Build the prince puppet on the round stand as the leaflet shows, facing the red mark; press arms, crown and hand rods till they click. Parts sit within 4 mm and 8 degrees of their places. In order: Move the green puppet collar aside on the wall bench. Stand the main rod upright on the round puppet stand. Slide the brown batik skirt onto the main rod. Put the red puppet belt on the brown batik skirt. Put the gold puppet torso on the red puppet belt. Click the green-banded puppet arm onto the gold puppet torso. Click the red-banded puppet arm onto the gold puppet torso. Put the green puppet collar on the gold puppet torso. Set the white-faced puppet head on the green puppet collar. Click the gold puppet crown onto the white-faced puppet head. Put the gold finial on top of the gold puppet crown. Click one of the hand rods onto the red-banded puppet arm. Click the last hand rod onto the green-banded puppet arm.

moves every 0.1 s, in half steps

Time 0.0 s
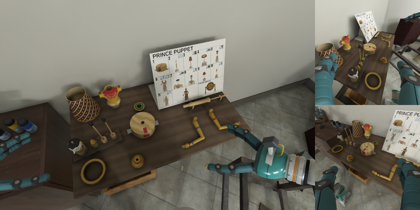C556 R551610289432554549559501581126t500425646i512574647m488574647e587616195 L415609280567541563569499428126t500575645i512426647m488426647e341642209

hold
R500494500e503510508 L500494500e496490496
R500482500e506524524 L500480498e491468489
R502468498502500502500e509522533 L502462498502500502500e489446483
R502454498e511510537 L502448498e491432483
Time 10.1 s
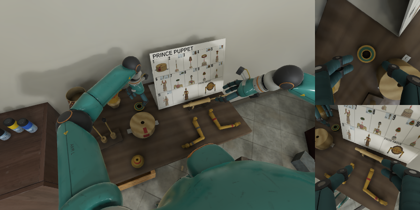C556 R573628354456582538568502574063t500459646i512539646m488539646e664599302 L478660367502600501576499435063t500541642i512461642m488461642e444600299

R484510505 L500516500
hold
R500500500
hold
L499506502
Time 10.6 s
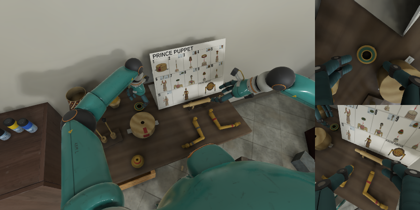C556 R571630354457582539567500574064t500459646i512539647m488539647e662601304 L478662367500600500577500436066t500542641i512459642m488459642e445600300

L499524502
L501540503
L501546503502498501500
L501540503
L499534502
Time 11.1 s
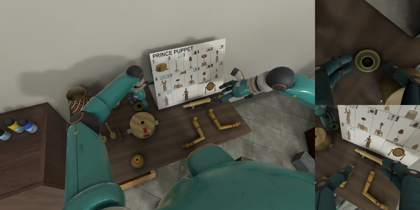C556 R571630354457582539567500574064t500459646i512539647m488539647e662601304 L478673368500600501577501436066t500542641i512459642m488459642e447604300

L500528500t500497496i500505493m500505493
L501520498t500495493
L501518498i500505493m500505493
L497516501499500502500i500504493m500504493
L496514503t500496498i500505495m500505495
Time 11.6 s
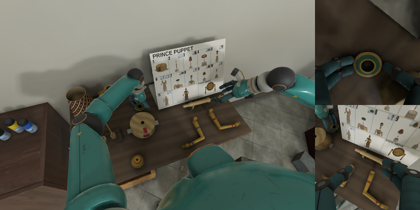C556 R571629354457582539567500574064t500459646i512539647m488539647e662601304 L479676368500600500577500436056t500539634i512466633m488466633e449606300

Li500505496m500505496
Lt500496498i500505499m500505499
L496510500t500495497
Lt500498502i500501500m500501500
Lt500496502i500501499m500501499
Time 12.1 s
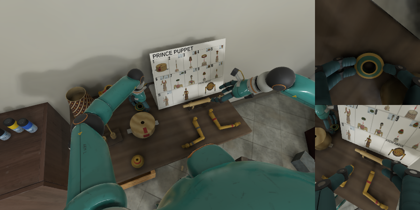C556 R571630354457582539567500574064t500459646i512539647m488539647e662601304 L478677368500600500577500436052t500539632i512470631m488470631e449606300

Lt500493503i500503499m500503499
hold
L496502500t500492499i500505499m500505499
L495490502e495502497
L495476502m500505499
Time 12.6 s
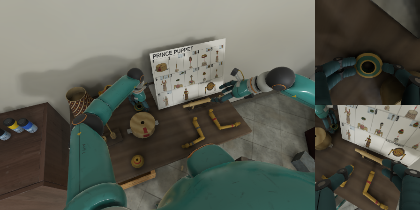C556 R571630354457582539567500574064t500459646i512539647m488539647e662601304 L478675368500600500577500436049t500536633i512470631m488470631e449606300

L497468501
L500470500
L503486499
hold
hold
hold
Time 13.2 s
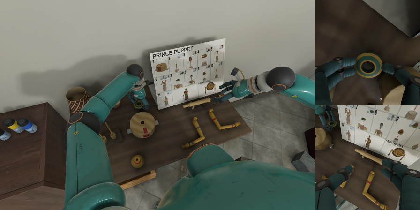C556 R571629354457582539567500574064t500459646i512539647m488539647e662601304 L478670368499600500577501436049t500536633i512470631m488470631e447604300

L501478498
L503452499
L508426497502500501500
L517412493
L536412487501500503500
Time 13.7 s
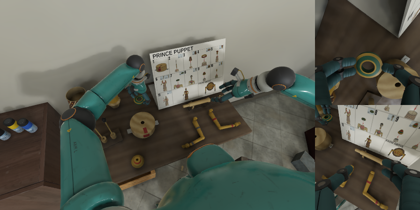C556 R571629354457582539567500574064t500459646i512539647m488539647e662601304 L480656367499600501577502436049t500536633i512470631m488470631e444598301

L559422481
L579454473498500504500
L593488469500500504500e542510519
L597520469e548526516
L592540471e550532512
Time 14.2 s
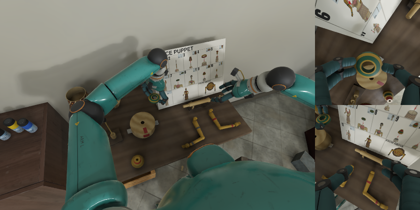C556 R571630354457582539567500574064t500459646i512539647m488539647e662601304 L502646360496600502577505436049t500536633i512470631m488470631e452597305

L584554472499500502500
L581564474501502503500
L575572476
L566576478502500501500
L547570484501500503500
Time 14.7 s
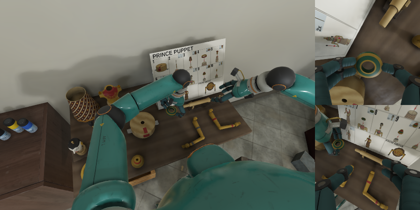C556 R571629354457582539567500574064t500459646i512539647m488539647e662601304 L523664353494600503576506436049t500536633i512470631m488470631e466606306

L527556491501500503500
L513542496
L504528497
L500520500
L500518500t500496499i500504499m500504499
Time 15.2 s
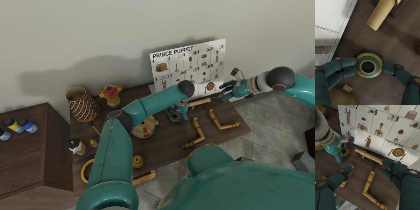C556 R571629354457582539567500574064t500459646i512539647m488539647e662601304 L526675352492600503576508436049t500536633i512470631m488470631e471610305

Lt500499500i500501500m500501500
L499500502t500501501i500499500m500499500
L499496502t500503503i500498500m500498500
L500494500t500505506i500496502m500496502
L500494500t500505507i500495504m500495505
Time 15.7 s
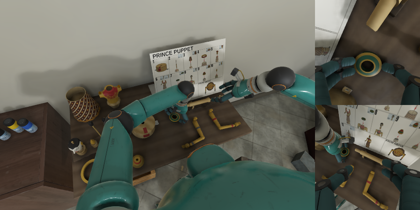C556 R571630354457582539567500574064t500459646i512539647m488539647e662601304 L527675352493600503576507436053t500538635i512468632m488468632e471610305

L500494500t500508510i500494510m500495510
L500496500t500506507i500496508
L501498498t500504505i500495507m500495507
Lt500502501m500497503e502510496
Lt500502499
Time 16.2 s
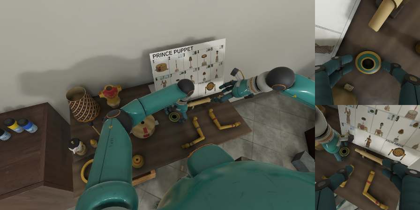C556 R571630354457582539567500574064t500459646i512539647m488539647e662601304 L526673352493600503576507436061t500537643i512460642m488460642e471610305

Lt500501497
hold
hold
Lt500503500
Lt500504501
Lt500504502
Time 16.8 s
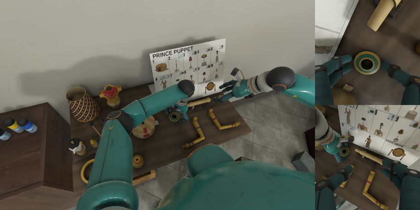C556 R571629354457582539567500574064t500459646i512539647m488539647e662601304 L527674352493600503576507436063t500539640i512459643m488459643e471611305

Lt500504502
Lt500504502
Lt500504502
Rt500504500i500496500m500496500 L500500500t500504503
R500506504500494496500t500508500i500494500m500494500 L500480500
R500512509502486492500t500508499 L496456498502500501500t500508504i500496504m500496504
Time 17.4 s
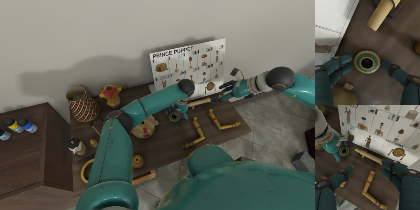C556 R571630355458582538566499575058t500462646i512537647m488537647e662601304 L527672352493600503576507436067t500543643i512459643m488459643e471610306

R499516515504476488500t500502500i500497500m500497500 L482432495507496499500t500514502i500487504m500487504
R498522517506470485500t500505500i500495500m500495500 L462424487511492497500t500520501i500481503m500481503
R496528521505468482500i500495500m500495500 L435428482517488493500t500518500i500480501m500479501
R495532522505468482500t500502500i500498500m500498500 L414440478522484491500t500512500e395494459
R497534523505468482500t500513497i500490498m500490498 L405450480522484491500t500506500i500492500e393496447
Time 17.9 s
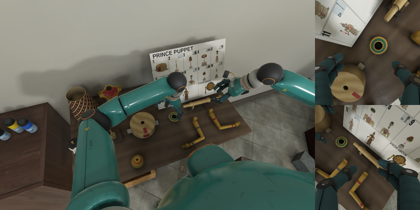C556 R570637360460586531543488589045t500469645i512531647m488531647e659600308 L514653349497599516582512444111t500565645i512437647m488436647e451605301

R497534523507466483500t500501500i500499500m500499500 L401454482522484491500e397490438
R496536521506466485500t500508498i500493499m500493499 L398460483520484492500e401486431
R496536521504468484500t500495501i500502501m500502501 L397466485520486492500
R496538521505468482500 L394472488520486492500
R493534521507468483500 L395474490520486492500
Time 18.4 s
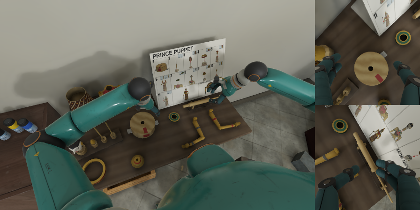C556 R569647366466591524511479597038t500472645i512527646m488527646e653601313 L485642345501593536590515459116t500567646i512434647m488434647e424601281

R493534519507468483500i500502500m500502500 L395478490520486492500
R494534515505468482500 L394478492520486492500
R494530512505468482500 L393480494520486492500
R494526511506470485500 L393482494522486493500
R496520507504476488500 L394484497522484493500
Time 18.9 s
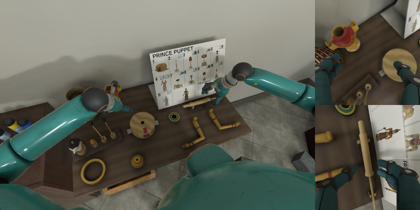C556 R568655370474595520478474594042t500470645i512529646m488529646e646602318 L456636343502585553596514475116t500567646i512434647m488434647e408591254

R497514505502484492500 L394484497522484491500
R497508501502492496500 L393484498523484490500
L394484501525484491500
L396484505525482491500
L398484506528480490500
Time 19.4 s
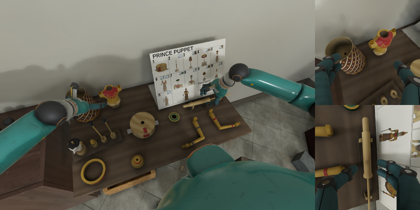C556 R567657370476595519470474592042t500470645i512529646m488529646e644602319 L426631344499571571599509493116t500567646i512434647m488434647e403576232

L413484507529480488500
L431484507528482490500
L453486507522486493500
L474490507516490495500
L488494505
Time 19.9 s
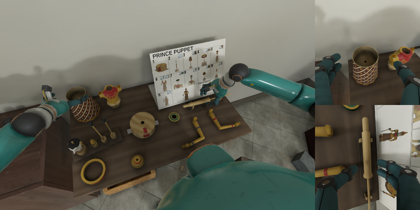C556 R567657370476595519470474592042t500470645i512529646m488529646e644602319 L409627346493554584600501508116t500567646i512434647m488434647e404577224

hold
L500500500500498500500
hold
hold
R492518503
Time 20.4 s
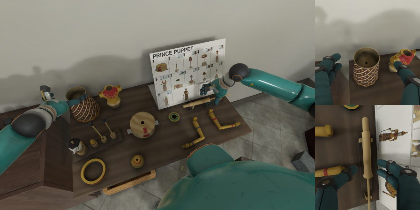C556 R567657370476595519470474592042t500470645i512529646m488529646e644602319 L408627346492553584600500510116t500567646i512434647m488434647e404579224

R485536503499500502500t500503500i500496500m500496500
R485542503t500504500i500495500m500495500
R488534505
R494520503t500504500i500495500m500495500
R499506502t500504500i500495500m500495500
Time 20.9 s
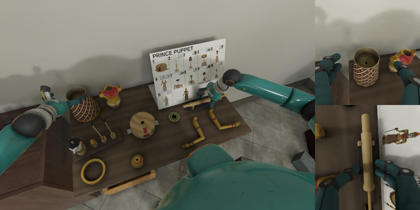C556 R564666371475595518470474592034t500474645i512525646m488525646e641607320 L409627346492553584600500510116t500567646i512434647m488434647e404579224

Rt500504500i500495500m500495500
Rt500504500i500495500m500495500
Rt500504500i500495500m500495500
Rt500504500i500495500m500495500
R500500500t500504500i500495500m500495500
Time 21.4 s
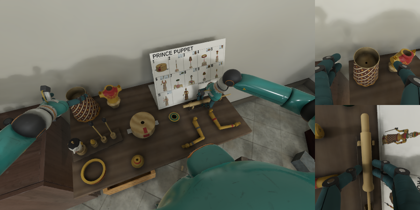C556 R564666371475595519470474592021t500479645i512518646m488518647e641607319 L409627346492553584600500510116t500567646i512434647m488434647e404579224

Rt500504500i500495500m500495500
Rt500499500i500495500m500501500
Rt500503499i500498499m500497499
Rt500509497i500494497m500493497
R500500500t500515495i500491496m500489496
R500486500t500515494i500490496m500488496
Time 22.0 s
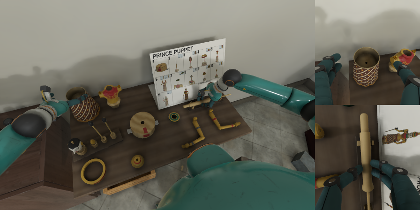C556 R564666371475595519470474592015t500482645i512514646m488515646e641607319 L409627346492553584600500510116t500567646i512434647m488434647e404579224

R500472500i500489496
R499466502t500514494m500488496
R500472500
R500482500
hold
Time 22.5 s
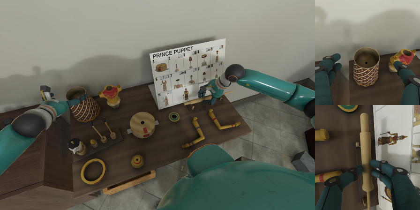C556 R564659371475595519470474592015t500483645i512514646m488515647e642603321 L409627346492553584600500510116t500567646i512434647m488434647e404579224

hold
hold
R500494500495506504500
R498486499491512509500
R496478498487518511500
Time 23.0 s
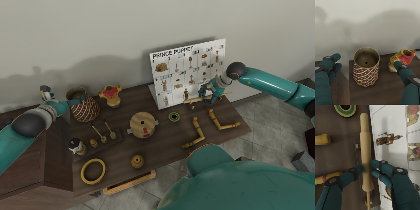C556 R564657371472595516477477595015t500483645i512514646m488515647e642603320 L409627346492553584600500510116t500567646i512434647m488434647e404579224

R495474497484524514500
R492472498480526517500
R489472494480526517500e498508499
R486472493478526516500
R482474491478526516500
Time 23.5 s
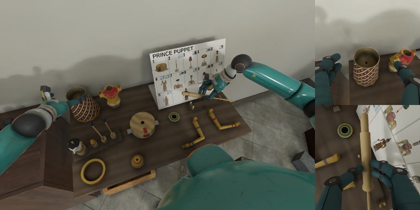C556 R561649370461592506503495600015t500483645i512514646m488515647e642604320 L409627346492553584600500510116t500567646i512434647m488434647e404579224

R480474492477526513500
R476476490477526513500
R473476491477524513500
R472478488476524512500
R469478486476526512500
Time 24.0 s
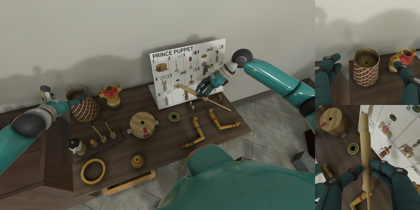C556 R553642366450587497526518595015t500483645i512514646m488515647e639605321 L409627346492553584600500510116t500567646i512434647m488434647e404579224

R467478485474526511500
R467480485475524509500
R465482484475524509500
R464482483473524509500
R462482482473522509500
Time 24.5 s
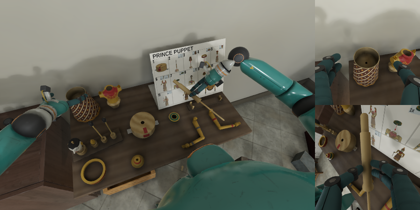C556 R544637362441580489544544579015t500483645i512514646m488515647e635607323 L409627346492553584600500510116t500567646i512434647m488434647e404579224

R462484482473522509500
R460486482471522508500
R457486482471522508500
R457486482472522506500
R460488482470522505500
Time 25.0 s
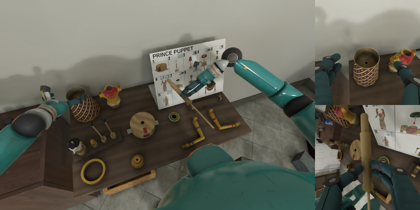C556 R532633357433572481554565553015t500483645i512514646m488515647e629609324 L409627346492553584600500510116t500567646i512434647m488434647e404579224

R460488482470522505500
R458488481470522505500
R456490480470520505500
R458492481469518504500
R458492481469520504500
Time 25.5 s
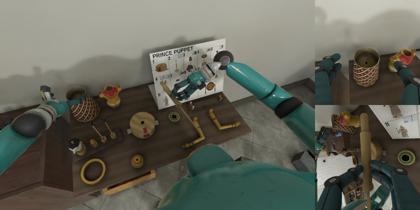C556 R521630352426562475558578521015t500483645i512514646m488515647e623612325 L409627346492553584600500510116t500567646i512434647m488434647e404579224

R460492482470520502500
R460494482470518502500
R460496482468516501500
R460498482468516501500
R462496482468518501500
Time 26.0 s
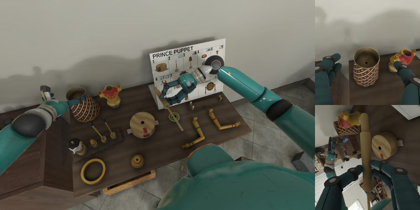C556 R510628347421553471558581490015t500483645i512514646m488515647e617616324 L409627346492553584600500510116t500567646i512434647m488434647e404579224

R464498483468518501500
R465498484468516501500
R465500484466516500500
R468500483466514500500
R469500486466514500500
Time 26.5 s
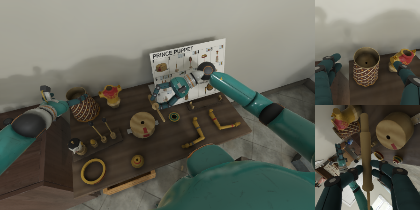C556 R500627342415542467553571453015t500483645i512514646m488515647e611620323 L409627346492553584600500510116t500567646i512434647m488434647e404579224

R469500486467514499500
R471502487467514499500e478518486
R473504486467512499500
R477506488466512500500
R479506489464512499500
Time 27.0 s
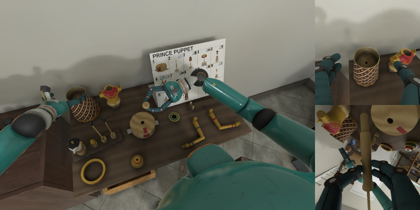C556 R492628339411531466546551427015t500483645i512514646m488515647e606624319 L409627346492553584600500510116t500567646i512434647m488434647e404579224

R480506490465512498500
R481506493465512498500
R484508492465510498500
R488508494465510498500
R491510495465510498500
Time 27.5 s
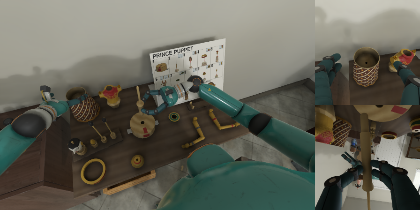C556 R488630337409523466539525412015t500483645i512514646m488515647e603628316 L409627346492553584600500510116t500567646i512434647m488434647e404579224

R493510496465508498500
R495508497468506497500
R496508498476506499500
R498506499483504498500
hold
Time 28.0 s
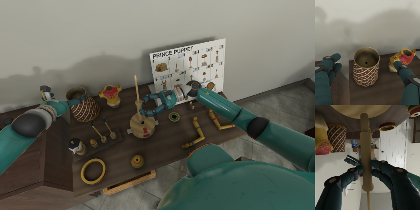C556 R487632336407515466534499406015t500483645i512514646m488515647e602631314 L409627346492553584600500510116t500567646i512434647m488434647e404579224

hold
R500502500500500500500
hold
hold
R502506501
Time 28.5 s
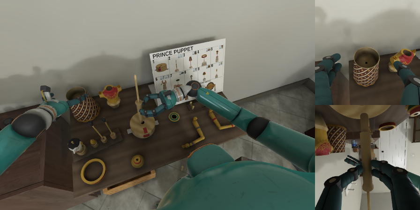C556 R487632336407515466534499406015t500483645i512514646m488515647e602631314 L409627346492553584600500510116t500567646i512434647m488434647e404579224

R505514503
R506518505499500502500
R506516505
R503510504
R501504503
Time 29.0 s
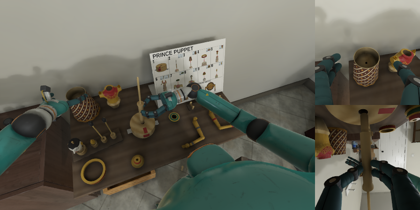C556 R488636337407515466534499406015t500483645i512514646m488515647e602632312 L409627346492553584600500510116t500567646i512434647m488434647e404579224

hold
hold
R500500500503500499500
R501502503
R501508503
R500514500
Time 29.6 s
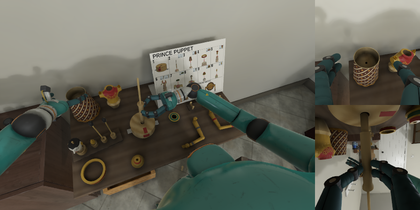C556 R488637338407515466534500406015t500483645i512514646m488515647e602632312 L409627346492553584600500510116t500567646i512434647m488434647e404579224

R498518499
R500520500
R500526500
R501532498
R501526498
